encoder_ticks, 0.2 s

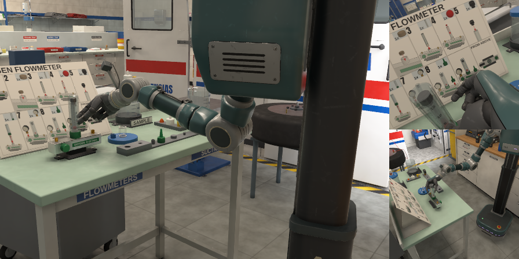R joints 14 22 9 89 19 -45 66, 657 -350 118, 67 45 -58, 56 -83 0, 22, tips 7 21 123, 16 73 125, 6 43 74, -10 40 66, -21 39 59. Torso joints 766. Base. Camera -107 652 395, 34 -91 -25, -93 -36 2
2212,2297,2150,3058,2269,1542,2804,22,7,21,123,16,73,125,6,43,74,-10,40,66,-21,39,59,766,0,0,2048

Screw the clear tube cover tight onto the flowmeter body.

2201,2264,2151,3079,2225,1544,2824,22,28,21,125,15,74,125,6,44,74,-10,40,66,-21,39,59,766,1,0,2051
